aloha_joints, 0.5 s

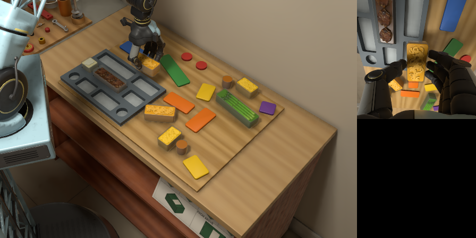R joints -45 43 -7 112 12 25 -7, 532 386 140, 1 0 -100, 81 59 1, 48, tips 0 -36 176, 30 35 178, 0 35 178, -30 35 178. Torso joints 642. Base. Camera 280 -861 1243, 20 63 -75, 96 -28 2
[-0.787, 0.757, -0.126, 1.953, 0.202, 0.434, -0.115, 0.31, 0.000, -0.036, 0.176, 0.030, 0.035, 0.178, 0.000, 0.035, 0.178, -0.030, 0.035, 0.178, 0.642, 0.000, 0.000, 0.000]

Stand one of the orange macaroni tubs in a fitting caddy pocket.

[-0.750, 0.818, -0.110, 2.004, 0.242, 0.336, -0.090, 0.22, 0.000, -0.027, 0.173, 0.030, 0.030, 0.177, 0.000, 0.029, 0.177, -0.030, 0.030, 0.177, 0.642, 0.000, 0.000, 0.000]
